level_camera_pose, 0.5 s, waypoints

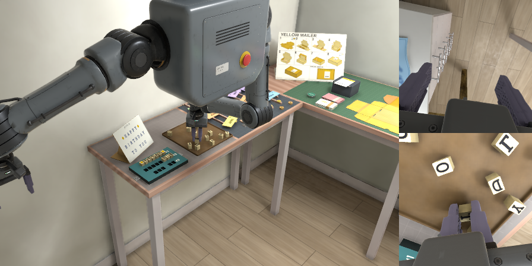R -11 942 1469, 0 100 1, 100 0 -6, 18. L -586 792 895, 0 100 0, 71 0 71, 94. Base. Camera 977, 0 53 85, 100 0 0
R497735617500600501600500494018 L354698474500600500571500571094 B500500500

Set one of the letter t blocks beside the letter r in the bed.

R493727613500600500598500517000
